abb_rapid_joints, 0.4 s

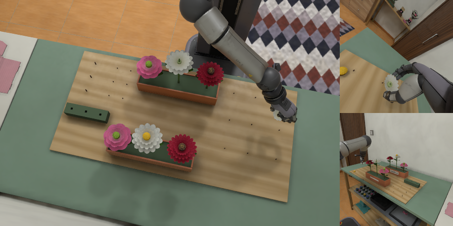R joints 105 -6 56 76 -71 -24 8, 490 219 888, 1 1 -100, 39 92 2, 41, tips 13 13 104, 20 66 105, 5 66 105, -9 35 51. Torso joints 766. Base. Camera 886 -65 1859, -31 -8 -95, -21 98 -1
MoveAbsJ [104.8,-5.6,56.4,76.2,-71.0,-24.0,8.2], vmax, fine, tool0;
g_MoveTo 40.7;
Set_thumb [12.6,12.6,104.5];
Set_index [19.9,65.6,105.0];
Set_middle [5.1,66.3,105.4];
Set_ring [-8.7,34.8,51.1];
Set_torso [766.1];
Set_base [0.0,0.0,0.0];

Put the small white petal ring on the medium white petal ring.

MoveAbsJ [116.7,11.3,59.7,94.5,-68.0,-29.1,6.1], vmax, fine, tool0;
g_MoveTo 25.1;
Set_thumb [12.7,17.1,103.7];
Set_index [19.7,63.5,104.9];
Set_middle [5.1,64.8,105.2];
Set_ring [-8.6,34.9,51.0];
Set_torso [764.9];
Set_base [0.0,0.1,0.0];
